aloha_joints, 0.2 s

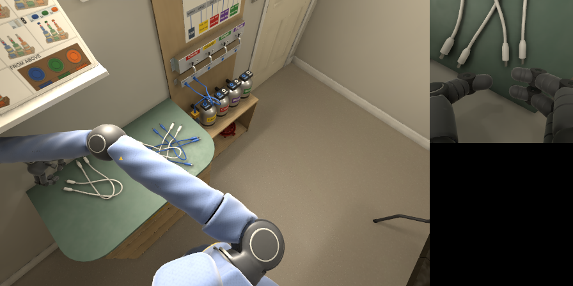R joints 101 -12 -120 46 -74 30 29, 941 187 893, 0 0 -100, -50 86 0, 26, tips 0 -25 159, 15 24 161, -15 24 160. Torso joints 641. Base. Camera 156 -90 1950, 32 -36 -88, -69 -72 5
[1.760, -0.206, -2.096, 0.799, -1.284, 0.516, 0.503, 0.17, 0.000, -0.025, 0.159, 0.015, 0.024, 0.161, -0.015, 0.024, 0.160, 0.641, 0.000, 0.000, 0.000]

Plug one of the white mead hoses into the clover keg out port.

[1.759, -0.196, -2.089, 0.819, -1.278, 0.505, 0.509, 0.17, 0.000, -0.025, 0.159, 0.015, 0.024, 0.161, -0.015, 0.024, 0.160, 0.641, 0.000, 0.000, 0.000]
